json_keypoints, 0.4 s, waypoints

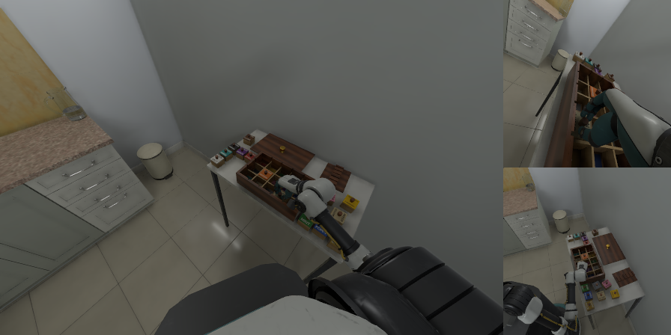R 412 -297 72, 18 8 -98, 95 24 20, 16, tips 14 31 124, 23 62 126, 7 62 125, -10 43 56, -22 42 51. Base. Camera 65 -32 699, 64 -23 -74, -35 -94 0
{"arm": {"points": [390.3, -306.1, 189.6, 394.9, -301.3, 68.5, 429.3, -292.5, 75.5], "thumb": [14.4, 30.6, 124.2], "index": [23.4, 61.8, 126.0], "middle": [6.7, 61.7, 125.3], "ring": [-10.0, 43.2, 55.7], "little": [-21.8, 41.5, 51.3]}, "base": [0.0, 0.0, 0.000]}

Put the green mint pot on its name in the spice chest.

{"arm": {"points": [390.3, -306.5, 196.8, 394.4, -301.7, 75.6, 429.7, -292.7, 82.8], "thumb": [15.4, 30.8, 124.2], "index": [23.4, 63.6, 126.0], "middle": [6.7, 63.3, 125.2], "ring": [-9.9, 40.3, 62.4], "little": [-21.0, 39.6, 57.5]}, "base": [-0.1, 0.0, 0.000]}
